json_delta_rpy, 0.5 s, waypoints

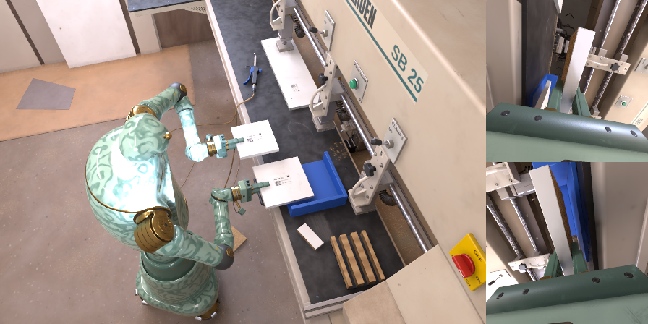R 501 9 949, 100 2 -2, -2 0 -100, 18. L 445 223 1010, 100 1 -1, 1 0 100, 18. Base. Camera 247 -834 2379, 11 57 -82, 97 -24 -4

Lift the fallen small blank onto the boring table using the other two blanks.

{"right": {"position": {"x": -1.6, "y": 1.0, "z": 2.2}, "rotation": {"roll": -0.2, "pitch": -0.7, "yaw": 0.0}, "grip": 0.00}, "left": {"position": {"x": -2.3, "y": 1.8, "z": 1.6}, "rotation": {"roll": -0.1, "pitch": -0.7, "yaw": 0.0}, "grip": 0.00}, "base": {"forward": -58.0, "left": 3.1, "turn_left": 11.6}}
